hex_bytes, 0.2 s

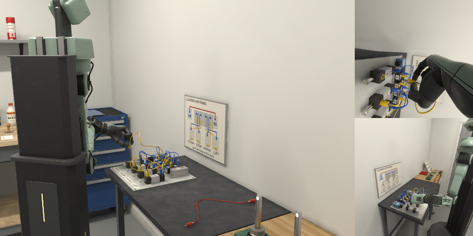R -266 516 1863, 74 54 -40, 52 -9 85, 0, tips 22 43 128, 27 69 131, 8 54 76, -14 52 68. Base. Camera 651, 0 19 98, 100 0 0

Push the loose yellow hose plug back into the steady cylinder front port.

9487A189082D75B79BFFF800800800800800800800800800800800800800800800
